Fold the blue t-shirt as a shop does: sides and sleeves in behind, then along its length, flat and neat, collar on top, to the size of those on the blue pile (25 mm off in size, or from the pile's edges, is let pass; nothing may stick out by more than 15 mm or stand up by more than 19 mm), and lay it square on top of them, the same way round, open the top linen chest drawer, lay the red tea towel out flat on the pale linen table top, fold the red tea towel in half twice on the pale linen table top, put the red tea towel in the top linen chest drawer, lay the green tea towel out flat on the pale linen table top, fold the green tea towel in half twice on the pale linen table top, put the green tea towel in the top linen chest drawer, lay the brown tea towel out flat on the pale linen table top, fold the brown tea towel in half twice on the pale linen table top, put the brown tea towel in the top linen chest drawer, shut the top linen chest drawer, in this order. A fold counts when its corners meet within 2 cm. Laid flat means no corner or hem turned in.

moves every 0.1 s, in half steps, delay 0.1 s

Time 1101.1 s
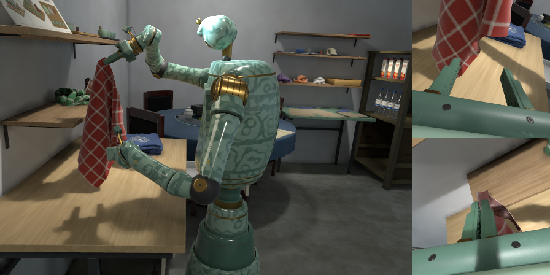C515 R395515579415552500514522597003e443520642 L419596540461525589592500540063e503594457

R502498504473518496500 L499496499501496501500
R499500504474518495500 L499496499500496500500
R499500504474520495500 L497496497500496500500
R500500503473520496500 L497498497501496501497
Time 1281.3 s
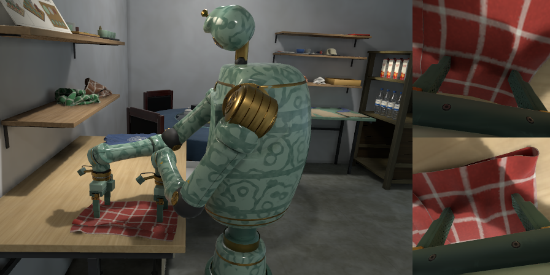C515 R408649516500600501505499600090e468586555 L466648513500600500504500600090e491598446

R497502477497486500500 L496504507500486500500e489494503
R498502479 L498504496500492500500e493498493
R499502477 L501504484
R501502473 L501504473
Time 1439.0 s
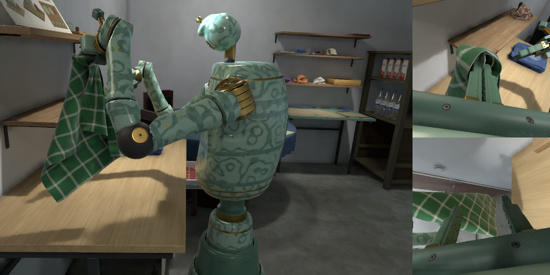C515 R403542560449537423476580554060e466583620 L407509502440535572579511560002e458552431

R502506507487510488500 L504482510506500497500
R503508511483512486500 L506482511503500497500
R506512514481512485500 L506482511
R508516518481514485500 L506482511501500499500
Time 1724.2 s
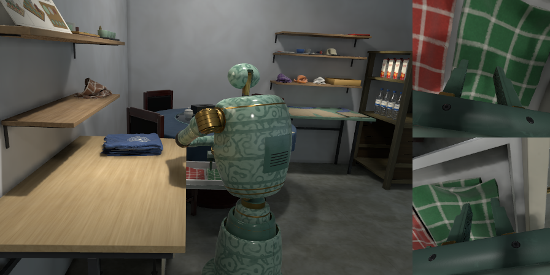C515 R550686748486599500599514504030e627614735 L523685725499597525600500504040e476615660

R501526499 L501528501
R501520499 L497522500
R500518500 L499518499
R499514499 L499516499
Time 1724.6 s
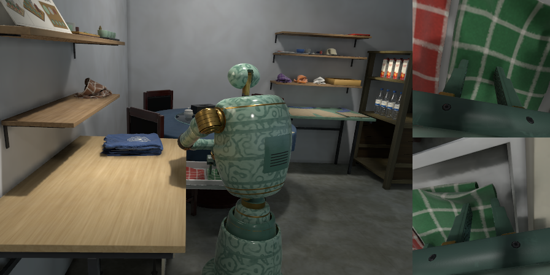C515 R550691748486599500599514504030e626616734 L523690726499597525600500503040e478618659

R499512499 L499512499
R500508500 L499506499
L500502500
hold
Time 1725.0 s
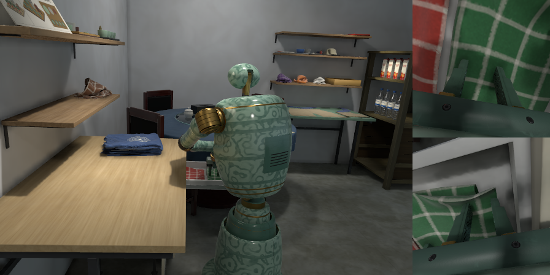C515 R550693748486599500599514504030e625617733 L522693726499597526600500503040e478619659

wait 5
L499498499
hold
hold
hold
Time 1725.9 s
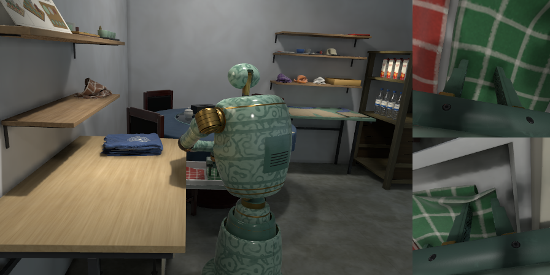C515 R550693748486599500599514504030e625617733 L522693726499597526600500503040e478619659

R501500499 L500502500
R499500499
R496500499 L501502499
R493500499
R493500499
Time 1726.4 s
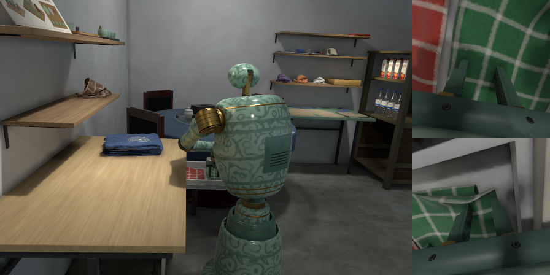C515 R549694748486599500599514504030e624618733 L522693726499597526600500503040e478619659

R493500499
R492500500
R492498500
R492498500
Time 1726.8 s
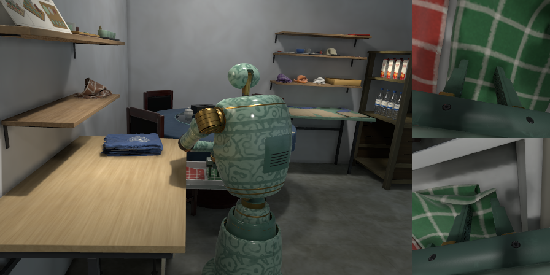C515 R548694748486599500599514504030e623618733 L522693726499597526600500503040e478619659

R492500500
R492500500
R493498499
R493498499
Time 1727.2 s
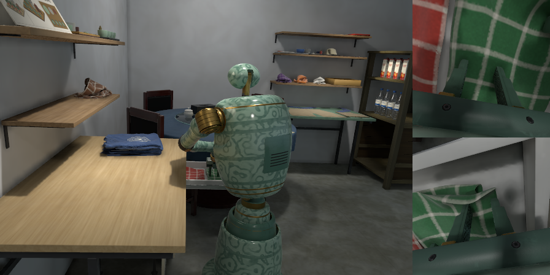C515 R546694748486599500599514504030e621619733 L522693726499597526600500503040e478619659

R491498497
hold
R497500500
hold
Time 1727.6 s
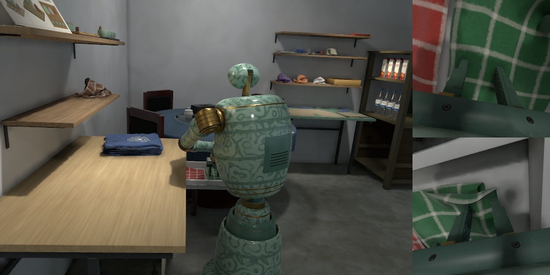C515 R545694748486599500599514504030e620619734 L522693726499597526600500503040e478619659

hold
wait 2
R501498499499500501500
R501498499499500504500 L500502500
R500500500500500506500
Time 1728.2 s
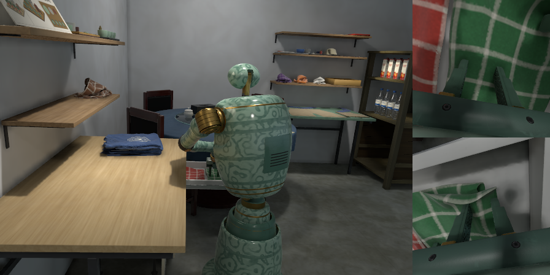C515 R545693748485599499599515504030e621619733 L522693726499597526600500503040e479619659

R500500500 L501502499
R497498500500500503500
L499502499
R496500502
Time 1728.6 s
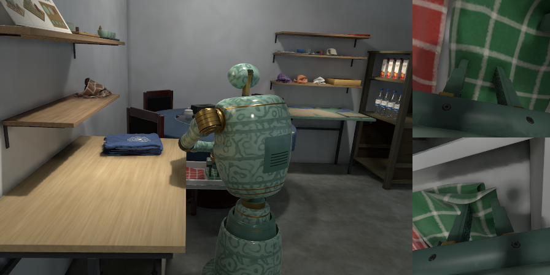C515 R544693748483598499598517504030e622619733 L522694726499597526600500503040e479619659

R494500500500500500511
R492500500501500499500
R489498500500500497520
R487500499500500497500
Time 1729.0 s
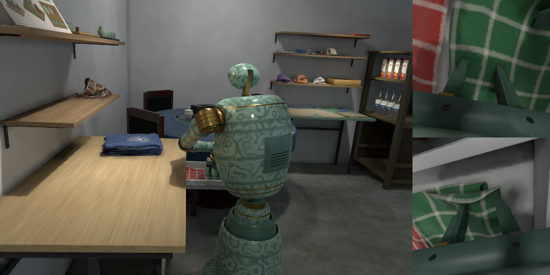C515 R543693748484599499599516504051e620619734 L522694726499597526600500503040e479619659

R487502499500500497511
R486500498500500497500
R487502499500500497511
R487500499500500497500
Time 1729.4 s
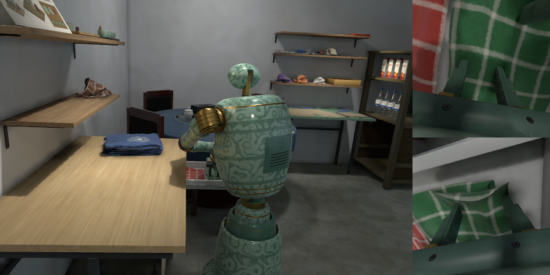C515 R540693748486599499599514504074e616620734 L522694726499597526600500503040e479619659

R489500497500500497511
R487502499500500497500
R487502499500500497511
R486500498500500497500
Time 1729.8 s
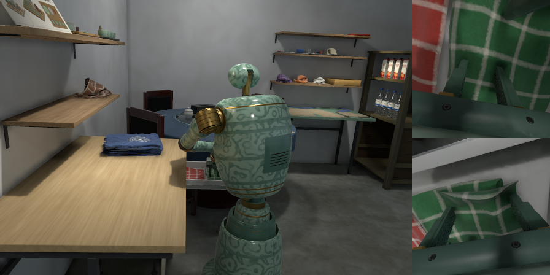C515 R537693748489599499599511504096e612620734 L522694726499597526600500503040e479619659

R487500499501500499510
R487500499501500499500
R487500499500500497500
hold
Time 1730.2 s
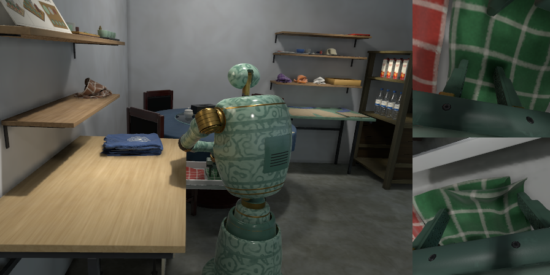C515 R535693748492600500600508504106e608621735 L522694726499597526600500503040e479619659

hold
hold
hold
R499492499 L500492497
R499484499 L500482497
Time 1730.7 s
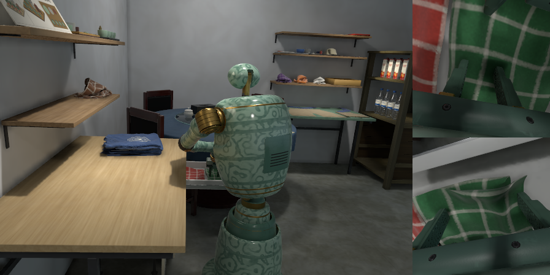C515 R534692747492600499600508504106e608621735 L522693725499597526600500503040e478619659

R500478500 L500476497
R503474500500500500496 L500472494500500500506
R503472500 L503470491496500502500
R500470500500500497496 L505468486490500502507
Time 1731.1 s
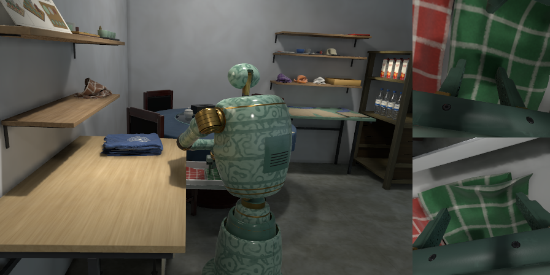C515 R535687747491600500600509504102e609618736 L522688724499597525600500503046e476617659

R501468501 L511466480489500500500
R500466500500500497495 L513464474489500500506e495476511
R501462501 L516462468487500502500
R503460503500500497496 L520460464487500502507
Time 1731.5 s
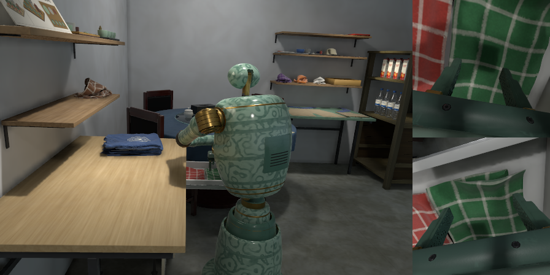C515 R534680748493600500600507504093e609615738 L525680719498599517600501503059e475612661

R506458503500500497500 L526458458487498502500
R503454503500500497496 L528456453487498502507
R503452503500500497500 L534452447487500502500
R503450506500500497495 L534452444486500500506
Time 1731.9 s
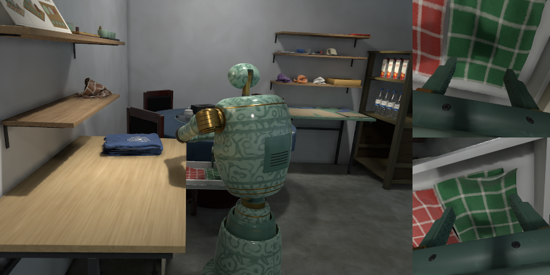C515 R535671749495600500600505504085e610610741 L531671710497600508600503504073e474607664

R503446506500500497500 L538448440486500500500
R503450506500500497500 L537450441487500502500
R503468503 L524468460
R501488501 L509488484
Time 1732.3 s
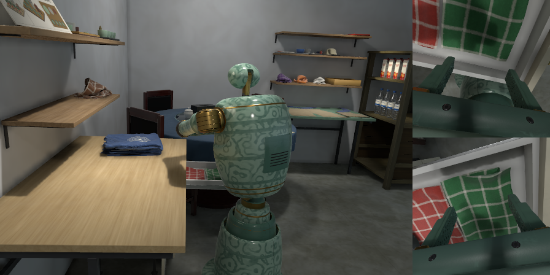C515 R536661750496600500600504504080e610605743 L537661699496600501600504504079e475600667

L501498499497500500500
L500500500
hold
hold
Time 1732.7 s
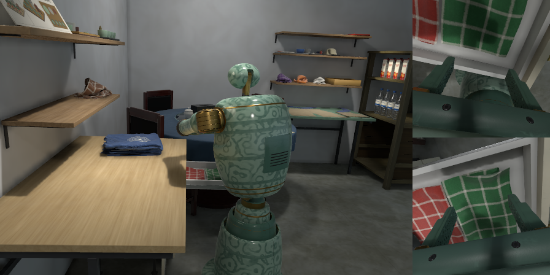C515 R536661750496600500600504504080e610605743 L537661699496600500600504504079e475600667

hold
R470514499500500511491 L469514501499500510491
R441530502499500521482 L438530502499500521482
R431538500498500526500 L425538503499500527500
R436536503499500527491 L431536503499500527491
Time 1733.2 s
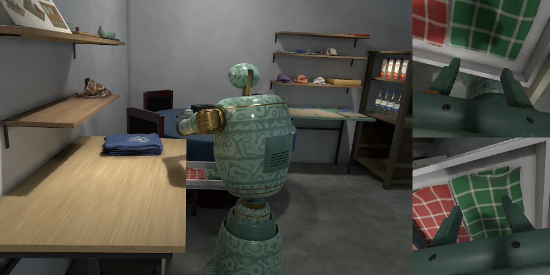C515 R528665750487599499599513504062e606610741 L529666699487599499599513504061e473600667

R445534503501500528500 L441534502499500527500
R452532501501500528491 L450532500501500525491
R463532501501500528500 L463532501501500525500
R476530502502500527500 L475532501501500525500
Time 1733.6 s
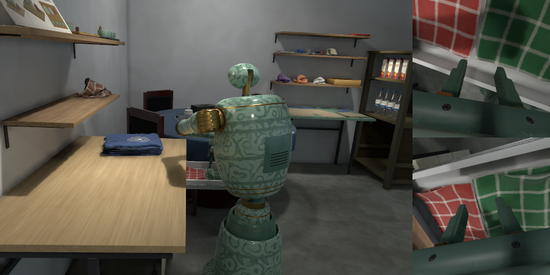C515 R517673751469595498595531504044e605618737 L517673700468595499595532503044e475600667

R489532500502500521500 L487532499499500521500
R494532500500502514500 L496532499499500513500e527524501
R497532500500502511500 L499532499500500508500e523526497
R499530499500500511500 L497530500502500510500e523522499
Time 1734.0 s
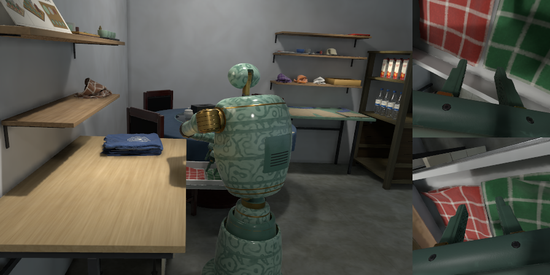C515 R514680751457590498590543503044e608622733 L514680700456590498590544503044e481604668

R500526500500500511500 L500526500502500510500e524518501
R500524500500500508500 L500524500500500508500
R499522499500500506500 L500520500
R499520499 L500518497
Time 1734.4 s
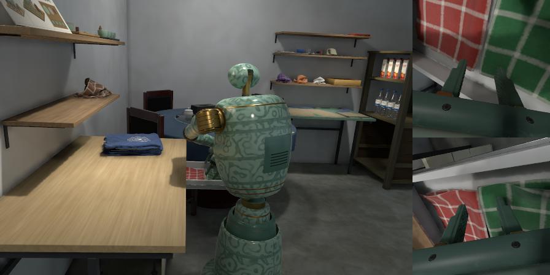C515 R514686751451587498587549503044e609625731 L514686700450587498587550503044e485608668

R500516500 L500518497500500500500
R501514499 L500516500
R501512499 L500512500
R500510500 L501508499
